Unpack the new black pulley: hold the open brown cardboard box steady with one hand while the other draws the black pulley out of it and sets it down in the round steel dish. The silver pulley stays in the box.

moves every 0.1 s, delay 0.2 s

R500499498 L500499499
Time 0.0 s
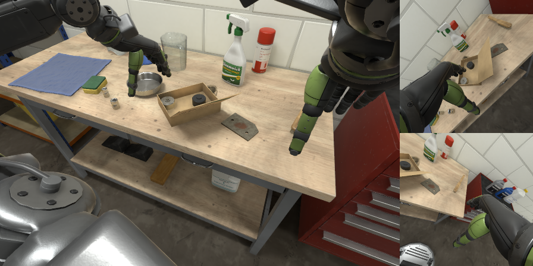C546 R542553304501600499561500579096t515488623i521606624m504606625r487607622l472604602e589499239 L470572363500600499439500421096t515512623i521394624m504394625r487393622l472396602e393538302

hold
Li501500500r500511501l500502501
R501499499 L501498498i502500500m501500500r500542494l502524507
Li502500500m502500500r502563467l506554496
Lr503550448l507561468
Ll505538455
Ll501511465
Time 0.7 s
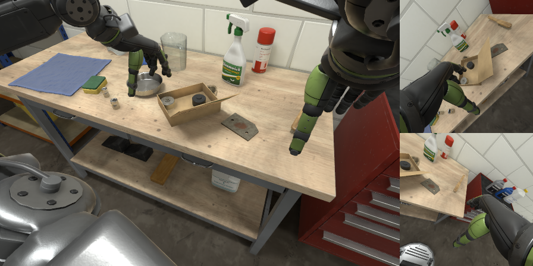C546 R542553304501600499561500579096t515488623i521606624m504606625r487607622l472604602e589499239 L471572363500600499439500421096t515512623i523394624m506394625r489457590l477451597e393538302

Ll500500486
Lt500499500i500501500m500501500r500499495l500499494
L500501504501502500500t500495501i500506501m500505500
L499503513502506501500
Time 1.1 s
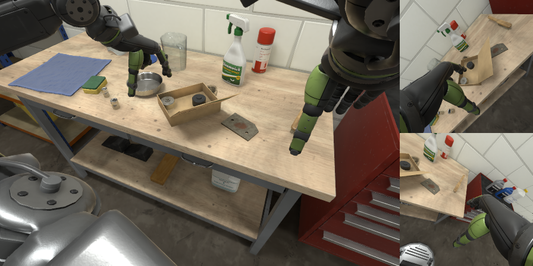C546 R542553304501600499561500579096t515488623i521606624m504606625r487607622l472604602e589499239 L471572363500600499439500421096t515512623i523395624m506394625r490460570l478462563e393538302

L499507523503509501500t500495501m500505500r500500499
L500512531503512502500t500494501i500503500m500501500l500499499
L501515536504515502500t500499500i501500500m500502500
L502517537505516502500
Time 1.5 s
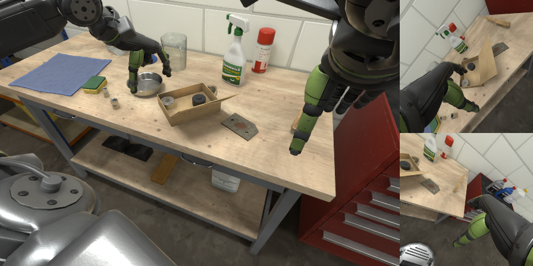C546 R542553305501600499561500579096t515488623i521606624m504606625r487607622l472604602e589499239 L470576373499600503429501429090t515505624i523401625m506400625r490460566l478461560e395542308

L503519537505516502500
L503520536505516502500
L504521536505516502500
L504522535506516503500
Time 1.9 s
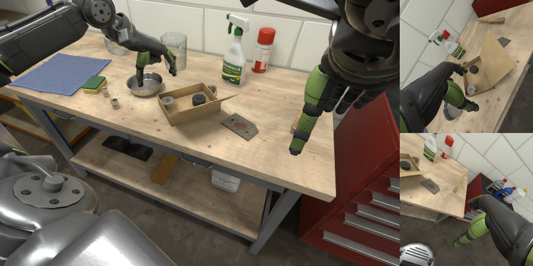C546 R542553304501600499561500579096t515488623i521606624m504606625r487607622l472604602e589499239 L471585389498600509414503449090t515506624i524400625m506401625r490460566l478461559e402554319

R500499498 L505524534506516503500
L505525533505516502500
L505525531505516502500
L505524528505515502500
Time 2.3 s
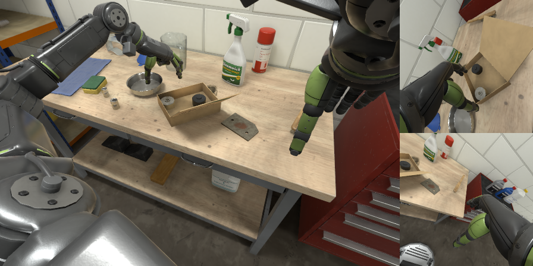C546 R542553304501600499561500579096t515488623i521606624m504606625r487607622l472604602e589499239 L473596405498599517404503472090t515506624i524400625m506401625r490460566l478461559e415566330

L505521523504513502500
L505518518504510502500
L504514512503508502500
L503510507502506501500
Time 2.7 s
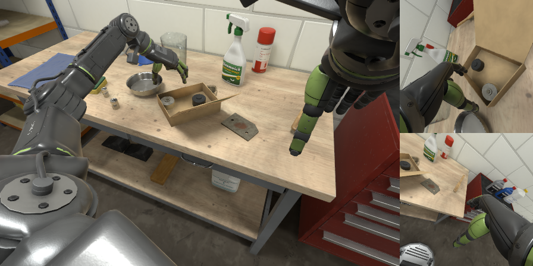C546 R542553304501600499561500579096t515488623i521606624m504606625r487607622l472604602e589499238 L476606417499598522400501492090t515506624i524400625m506401625r490460566l478461559e429571337

L502504504502503501500
hold
hold
hold
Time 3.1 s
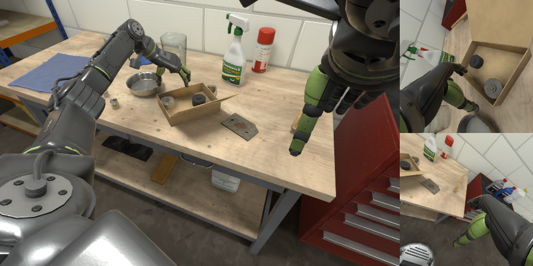C546 R541553304501600499561500579096t515488623i521606624m504606625r487607622l472604602e589499238 L477609419499597524400500498090t515506624i524400625m506401625r490460566l478461559e434571339

L500499498
R500500499t500506501i500494501m500493500r500493500l500495503 L500500498
R497503501501498501500t500512501i500488501m500488500r500488500l500491505 L500506498500500499500
R494507503503495501500t500512501i500486501m500488500r500488500l501491504 L500512497
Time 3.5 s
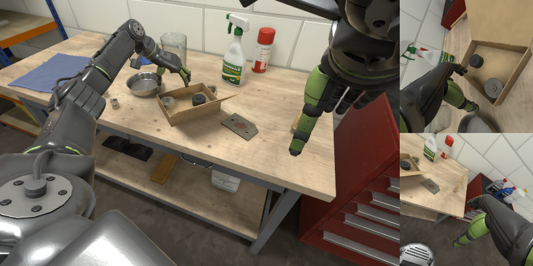C546 R541553304501600499561500579096t515489623i521604625m504605625r487605622l472603603e589499239 L476609419499597524400500497090t515506624i524400625m506401625r490460566l478461559e434572339

R491512505504492501500t500512500i500489500m500488500r500488500l501490504 L500517497
R489515506505491501500t500512500i500489500m500488500r500488500l500492503 L501517497500499500500
R488518508506490502500t500504500i500499500m500499500r500494500l500495502 L502514498500494500500
R486519509506488502500t501516500i500492500m500496500r500495500l500494501 L502508498500490500500
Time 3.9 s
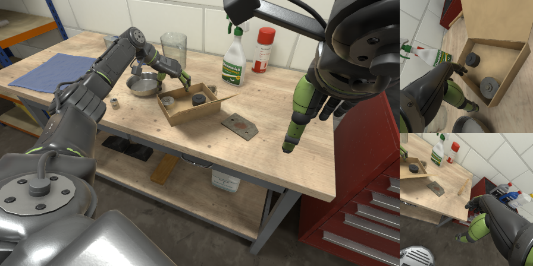C546 R537559308498600506551496586064t515507624i521585626m504586625r488586622l472590609e590502241 L477618419499597524400501496090t515506624i524400625m506401625r490460566l478461559e434575338

R486519508506488502500t500505500i500498500m500498500 L500502496499488500500
R486518508506489502500t501517498i500490499m500493499 L499498493499487500500e483499492
R486518508506489502500t499496500i500500499m500497500 L498497488498486499500e479497491
R486519508506488502500i500501500 L497498484497486499500e479496491
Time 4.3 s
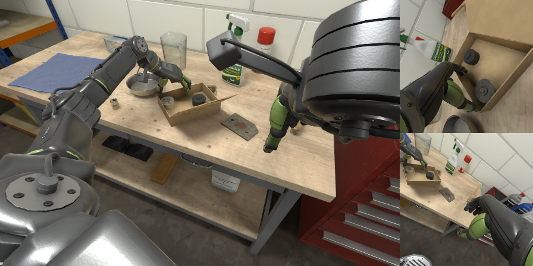C546 R531567312495599512537491592050t516517624i521581625m504584625r488583622l473585610e592507245 L477619418495597522402500480090t514506624i524400625m506401625r490460566l478461559e428576335

R486519508506488502500 L497498482496485499500
R486519508506489502500 L498498480495484498500
R487519509506489502500 L499498479495484497500t502500501
R487519509506488502500 L500498479496483498500
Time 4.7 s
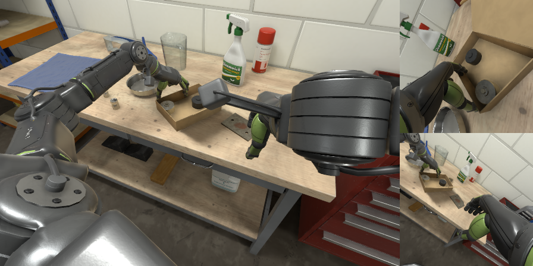C546 R525576317489598519520483597056t515512625i521582625m504583625r488583622l472585610e593514250 L475619411493599515409500458090t514506624i524400625m506401625r490460566l478461559e418574330

R487519509506488502500 L501498479496483498500
R487519510506489502500 L503499479496483497500t503498500
R487519510506489502500 L504499480496483496500t501497501i499502501m500503501
R487519510506489502500 L505498480496483496500t501493502i499505501m500505501r500500498l501500498
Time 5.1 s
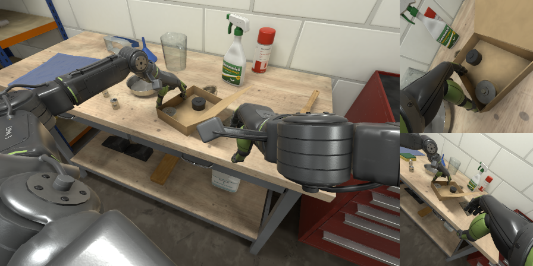C546 R517586322481595525501474597056t515512625i521582625m504583625r488583622l472585610e595524255 L476619401494600507425501434091t514506625i524400625m506400625r490460566l478461559e410568325

R488519511506489502500 L505499480496483497500t501489502i499506501m500507500r500500497
R488518511506489502500 L506499481497483496500t502489502i500505501r500500497l501500497
R489516510505490502500 L508499481497483496500t502490502i500504501m499506500r500500497
R490514509505490502500 L509499481497483496500t502495500i500501500m499503500r500500497l500500498
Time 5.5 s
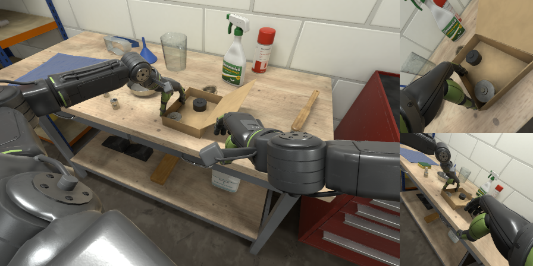C546 R512593327475592529487467594056t515512625i521582625m504583625r488583622l472585610e596535260 L478619393498600502441501419078t513498626i523406627m507404625r490460563l479460557e407564323

R493512508504492502500 L508499483497485496500t502500499i500498499m499501500r500500497l500500498
R495509506503494501500 L507499487498487497500t502503499m499500500r500500497l500499498
R496506504503496501500e500519503 L506499490499490498500t502505499i500496499m500499500l500499498
R498503502502498501500e502518501 L505499492499493498500t502505499m500498500r499499499
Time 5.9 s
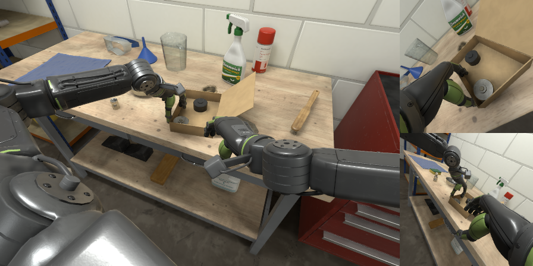C546 R508599331469590530476462589056t515512625i521582625m504583625r488583622l472585610e596543262 L481619387504600499460500408075t513496626i523406626m507405625r490460560l479460554e406563322

R500500501 L503499495499496499500t502505499i500497500m500497500r499499501l500500501
Lt502505500r500499502l500501502
Lt502504500r500500503l501501503
L500498499
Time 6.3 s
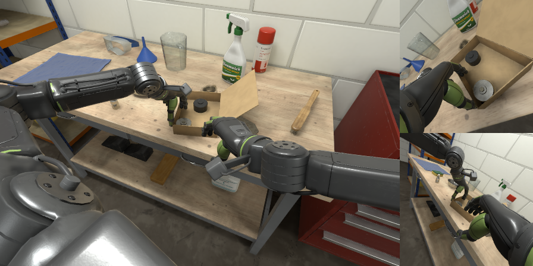C546 R507599332468589531475460588056t515512625i521582625m504583625r488583622l472585610e596548262 L483619385505600498466500406084t513502625i523402626m507403625r490459561l478460555e406564322

Lr500500502l501500502
Lt502502500m499499500r500500502
R501499497 L501497498i500499500l500500501
R501498497 L501497497l500500501
R500498497 Lt501498500i500501500m499500500
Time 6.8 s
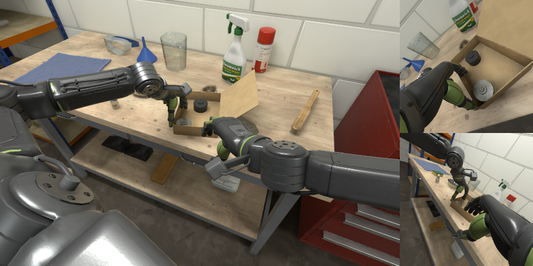C546 R508599332468589531475460588056t515512625i521582625m504583625r488583622l472585610e597548262 L483619385505600498466500406087t514504625i523401626m506402625r490459564l479460557e406564322

Lt501494500i500504500m500502500r500500498l500500499
Lt501492501m500503500r500500497l500500498
Lt501496500m500502500
R500500501t500512500i500488500m500488500r500488500l500490500 L500494499t501497500i500503500m500505500r500500497l501499498
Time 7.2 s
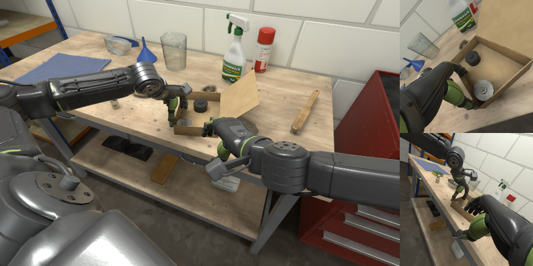C546 R507599332468589531475460588056t515512625i521582625m504583625r488583622l472585610e597547262 L483619385505600498466500406081t514500625i523405626m506403625r490459562l478460557e406564322

R499501505e497506503 L500488499i500503500l501499498
R497502510501500499500t500511500i500489500m500488500r500488500l500490499e495512505 L501481500500497499500t501498500i500503500r500499497l501499498
R496503515t500504500l500497499e490511508 L504477502500492499500t501497500i500503500m500503500l500499498
R496504519501500499500m500499500l500497500e487508510 L507479505500487499500i500503500m500503500e513510510
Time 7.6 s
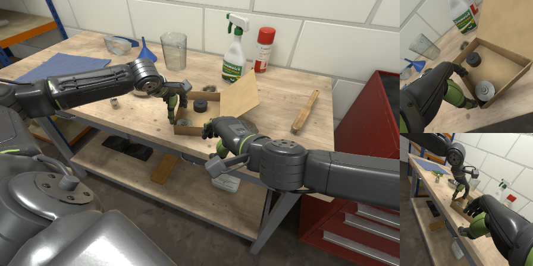C546 R507600335468589531475460588033t515523625i521571626m504571625r488571622l472574609e596550263 L483614385506600498467500405074t515497625i523408626m507407625r490459559l479459554e406563322

R496505521501500499500t501506498i500496499m500498499l500498500e486508510 L510487508500483498500t500497500i500503500m500503500r500499499
R496505523502500499500t500501500i500499500m500499500e486512510 L512493510501481498500t500501499i500500499m500501500r500502508l500502507
R497506523e487517508 L512496509501481498500i500499500m500502500r500502508
R497504522501500499500i500502500m500501500e486518508 L512496510501481498500m500499500
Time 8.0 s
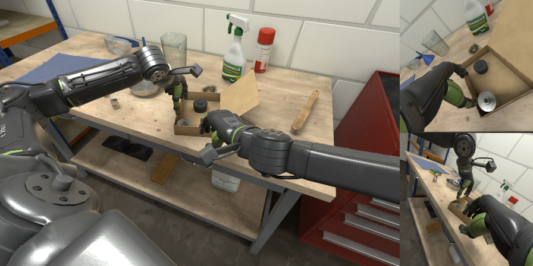C546 R504603346469589533474459587026t515526624i521567625m504568625r488569622l472571609e590554266 L488608389509600501495501400069t515494625i523411625m506410625r490460562l479460556e413569327

R498502516i500501500 L509497507500486499500m500499500
R499501506 L505499502500494499500t500501500m500499500
R499499500501500500500 L501498499
hold
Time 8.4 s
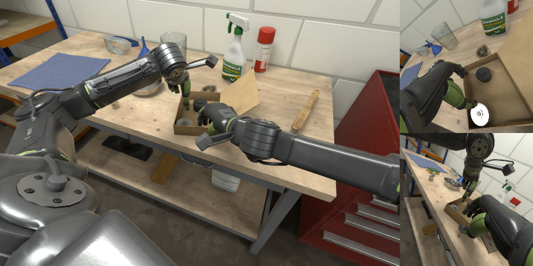C546 R504604352470589533473459587029t515525625i521568625m504569625r488569622l472571609e586558268 L491607392511599502511501401071t515496624i523410626m506410625r490460566l478461560e421575331

R500498498
hold
R500500501 L502499500500498500500
R499501505e494504503 L505499503500494499500
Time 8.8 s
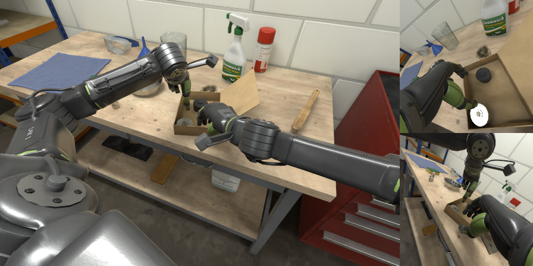C546 R503604352470589534474458587029t515525625i521568625m504569625r488569622l472571609e586559269 L491607393511599503511501401072t515496624i523410626m506410625r490460566l478461560e421575331

R499502509e491509504 L508499506500490499500
R499503513501500499500e490511504 L510500509500486499500
R499504515e487513505 L512501510501484498500
R498505516501500499500e485515505 L513503510501483498500
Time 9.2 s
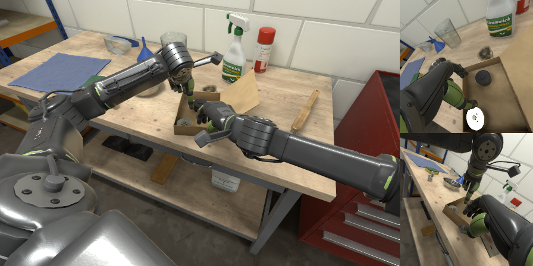C546 R503606357471589534473458587029t515525625i521568625m504569625r488569622l472571609e583561270 L495608396513599505528501404072t515496624i523410626m506410625r490460566l478461560e428578334

R498504516e484514505 L512501510501483498500
R499507514e485514504 L512505509500483499500
R499506513502500500500e485514504 L511504508501484499500
R499506510502500499500e487511503 L509504506501488499500
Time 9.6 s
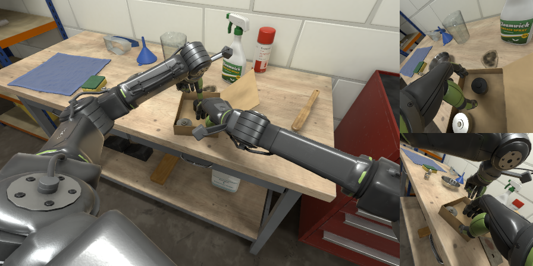C546 R502608364471589535473458586029t515525625i521568625m504569625r488569622l472571609e577568272 L499609401514599508549500413072t515496624i523410626m506410625r490460566l478461560e440582337

R499504506e490507502 L506503504500492499500
L502501501500496499500
hold
R500499498
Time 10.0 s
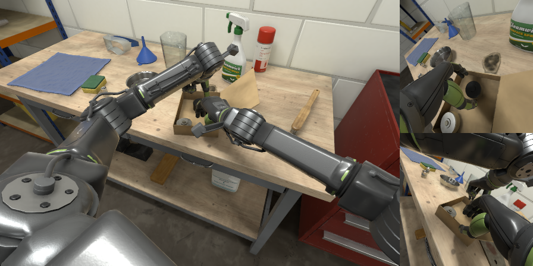C546 R501610368472589536472457586029t515525625i521568625m504569625r488569622l472571609e574571272 L502611403514598510561500420072t515496624i523410626m506410625r490460566l478461560e447583338

hold
R500502498t500507500i500495500m500496500r500494500l500495500 L501500499
R498508499 L501504499
R498513499t500507499i500494500m500495500r500494500l500495500 L500508498
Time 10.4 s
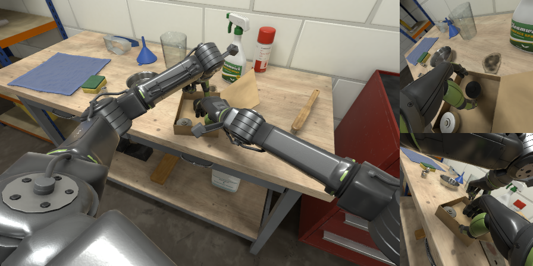C546 R502611368472589536472456586026t515526625i521567626m504568625r488567622l472570609e574571272 L502611403514598510560500420072t515496624i523410626m506410625r490460566l478461560e447583339

R498516499t500506499i500494500m500495500r500494500l500495500e492516498 L500511498
R499515499t500505500i500494500m500495500r500494500l500495500e492519497 L500512499
R500512498t500499500i500494500m500495500r500494500l500495500 L501512499
R500508498t500497500i500494500m500495500r500494500l500495500 L501510498
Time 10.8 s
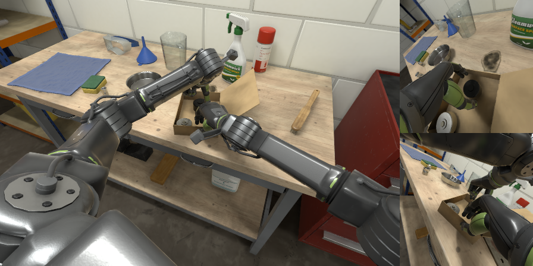C546 R500617368472589536472457586011t515534624i521559626m504561625r488559622l472563609e571578271 L502616403514598510560500420072t515496624i523410626m506410625r490460566l478461560e446585338

Ri500494500m500495500r500494500l500495500 L501508498
Ri500494499m500495500l500495500 L500506499
R500498498i500498499m500495500l501495500 L500504499
Rt500501500i500498499m500497500r500498499l501495500 L500502498
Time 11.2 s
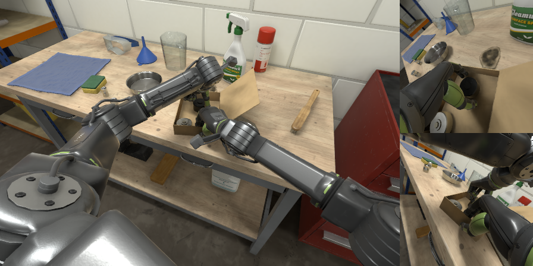C546 R500620368472589536472456586008t515532624i521554626m504555625r487552622l472556609e570579271 L502621403514598510560500420072t515496624i523410626m506410625r490460566l478461560e446587337

Rt500505499i500496499m500500499r500497500l500495500
Rr500497500
Rt500505499i499495499m500501500r500497500l500497500
hold
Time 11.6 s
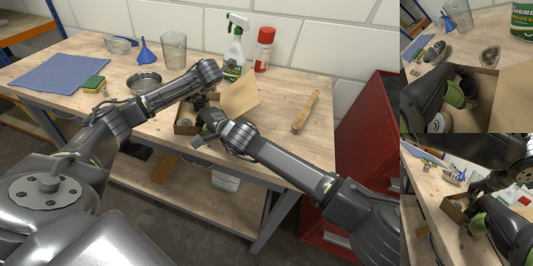C546 R500620368472589536472456586005t515533624i521553626m504553624r487548622l472550609e570579271 L502622403514598510560500420072t515496624i523410626m506410625r490460566l478461560e446587337

R500499498500500500500i499494498 Lt500495500i500503500m500505500
Rt500505499
Rt501506499i500493498m500499500 Lt500495500m500505500
Lt500496500i500503500m500505500
Rt500507498 Lt500496500m500505500
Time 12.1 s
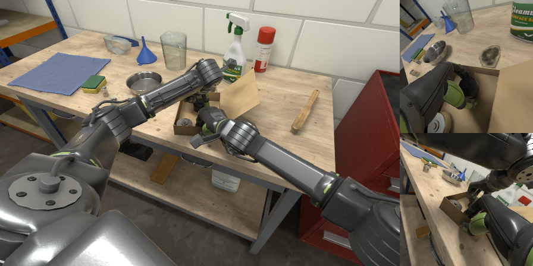C546 R500620368472589536472457586005t515534624i521553626m504553625r487547622l472549609e570579271 L502622403514598510560500420064t515492624i523412626m506414625r490460566l478461560e446587337

Rt500506498 Lt500496500i500503500m500505500
Ri499492497 Lt500496500i501503500m500505500
Lt500496500i501503500m500505500
Lt500496500i500504500m500501500
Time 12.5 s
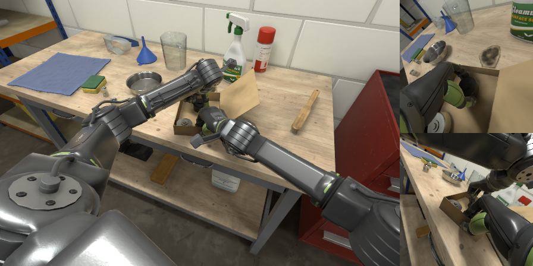C546 R501620368472589536472457586004t515534624i521553626m504553625r487547622l472549609e570579271 L502622403514598510560500420054t515487624i524416626m506421626r490460566l478461560e446587337

Lt500501500i500504500
Li500504500
Li500505500
Li500506500
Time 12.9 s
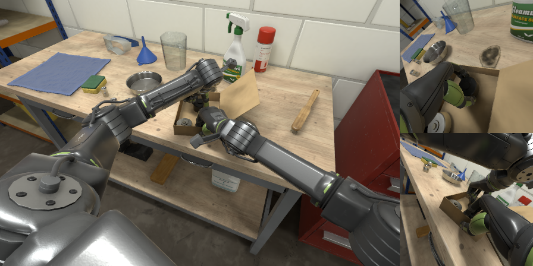C546 R500620368472589536472457586004t515534624i521553626m504553625r487547622l472549609e570579271 L502622403514598510560500420052t515488625i524421626m506421626r490460566l478461560e446587337

Lt500497500i500502500m500502500
Lt501485498i499506498m500507498r500500498l501500498
Lt501474496i499511498m500512497r500500497
L500497499t502470494i498514497m500513496r500500497l501500497
L500494499r500500497
L500488499t502470493i498516497m499515496r500500497l501500498
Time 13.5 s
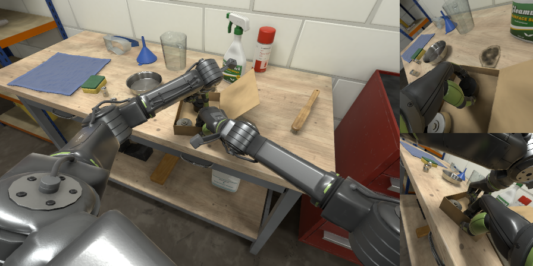C546 R500620368472589536472457586004t515534624i521553626m504553625r487547622l472549609e570579271 L502622403514598510560500420047t515486624i524423625m506423625r490460564l479461558e446587337

L500480498r500500497l500500498
L497473499r500500497l500500498
L491469504
L481469510r500499497l500499498
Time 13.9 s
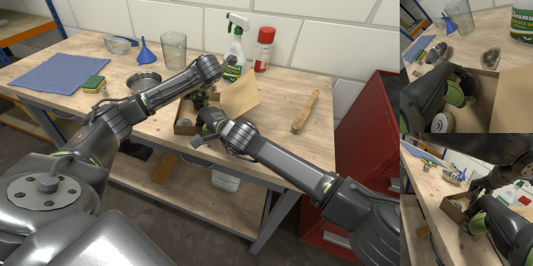C546 R500620368472589536472457586004t515534624i521553626m504553625r487547622l472549609e570579271 L502615403514598510560500420047t515485624i524423625m506423625r490460560l479461555e446585338

L468475516
L459482521e477485499
L455488523r499499499l500499498e476486497
L455492523501500500500e480489497
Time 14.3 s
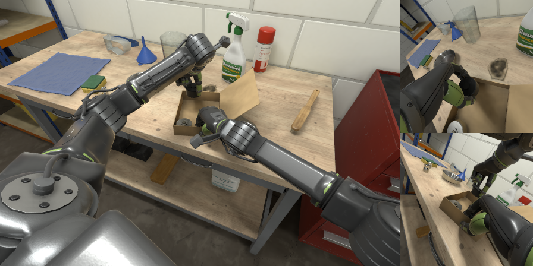C546 R500620368472589536472457586004t515534624i521552626m504553625r487547622l472549609e570579271 L489605411514599510560500420047t515485624i524423625m506423625r491459557l479460553e440579338

L456495523
L456498523r500498499l500499499
L455500523
L456502522
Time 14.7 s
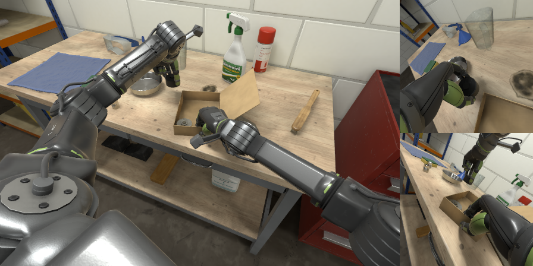C546 R501620368472589536472457586004t515534624i521552626m504553625r487547622l472549609e571579271 L472603420514598510560500420047t515485624i524423625m506423625r490459557l478459551e432575337

L460503520
Rt499506499 L466504517
L473505513
L480504510
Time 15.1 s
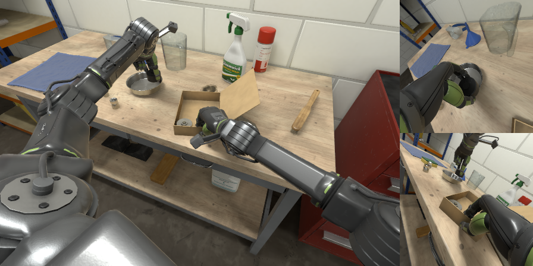C546 R501620368472589536472457586004t515534624i521552626m504553625r487547622l472549609e571579271 L453605431514599510560500420047t515485624i524423625m506423625r490457556l478458551e430573336

L487503506
L493502503
L497499500
hold
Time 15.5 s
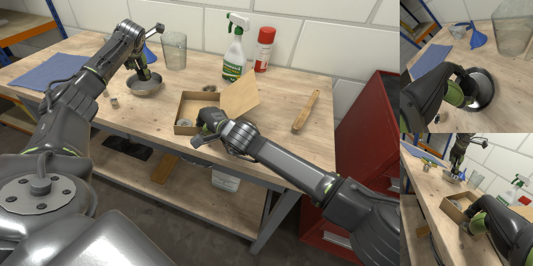C546 R501620368472589536472457586004t515534625i521552626m504553625r487547622l472549609e571579271 L445608435514599510560500420047t515485624i524423625m506423625r490457556l478458550e431572337

hold
hold
L501504498
L502510498
